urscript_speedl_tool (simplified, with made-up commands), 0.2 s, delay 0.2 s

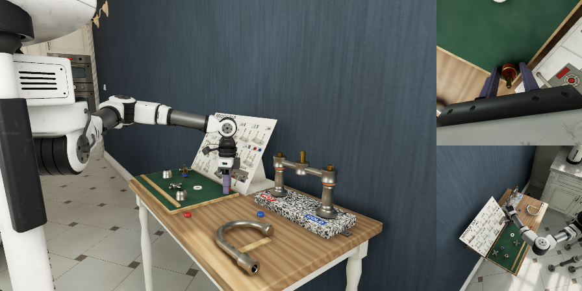R 29 346 901, -1 100 -1, 20 1 98, 41. Base. Camera 372, 0 20 98, 100 1 0

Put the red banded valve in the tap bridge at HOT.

speedl(in_tool([0.000, 0.000, 0.000, 0.02, 0.00, 0.00]), a=5)
rq_move(253)
set_base([0.000, 0.000, 0.00])
